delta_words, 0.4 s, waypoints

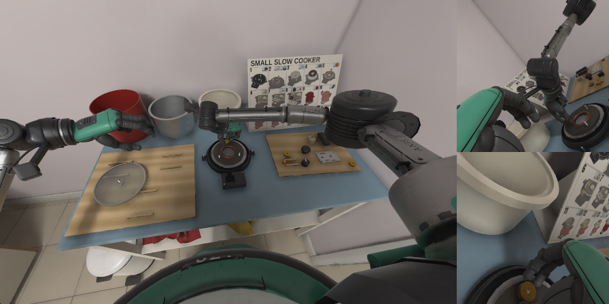R -2 462 425, 0 100 -1, 60 1 80, 26, tips 14 27 124, 24 68 125, 6 68 125, -10 42 56, -22 42 51. L -236 316 291, 51 81 28, -72 58 -38, 46, tips 15 -16 125, 24 -77 125, 6 -77 125, -10 -40 66, -21 -39 60. Base. Head -9 48. Camera 513, 1 79 62, 100 -1 0

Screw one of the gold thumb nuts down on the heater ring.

R right 2 ccw 52 open 3t500498500i500500500m500500500r500499506l500498505 L away 1t500501500i500501500m500501500r500500500l500500500 B500500500
